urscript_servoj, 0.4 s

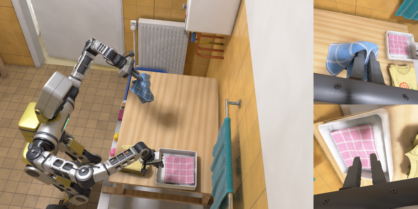R joints 101 19 -97 63 -93 67 130, 649 -86 951, 46 14 -88, -88 -7 -47, 18. L joints 152 58 -106 104 -85 82 44, 463 275 1223, 76 -1 -65, -2 -100 0, 8. Torso joints 310. Base. Camera 720 -892 2484, -8 62 -78, 98 18 4
servoj([1.7703, 0.3293, -1.6847, 1.0996, -1.6164, 1.1733, 2.2767]) # right
rq_move(213) # right
servoj([2.6507, 1.0134, -1.8549, 1.8154, -1.4776, 1.4340, 0.7676]) # left
rq_move(237) # left
set_torso([0.310])
set_base([0.000, 0.000, 0.0000])

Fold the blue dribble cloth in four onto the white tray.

servoj([1.8241, 0.4283, -1.7305, 1.3535, -1.7208, 1.0800, 2.3108]) # right
rq_move(125) # right
servoj([2.6297, 1.0671, -1.8231, 1.8081, -1.4224, 1.3895, 0.6292]) # left
rq_move(243) # left
set_base([0.000, 0.000, 0.0003])
